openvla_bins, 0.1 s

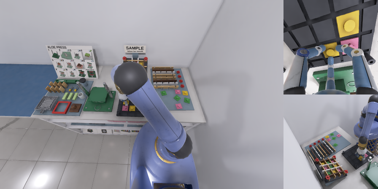R -131 56 793, 1 54 84, -72 58 -37, 33, tips 0 -25 147, 21 12 146, -22 13 147. Base. Head 1 57. Camera 734, 0 -54 -84

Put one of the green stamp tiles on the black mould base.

132 124 124 128 128 128 60 128 128 128 128 128 128 128 128 128 128 128 128 128 128
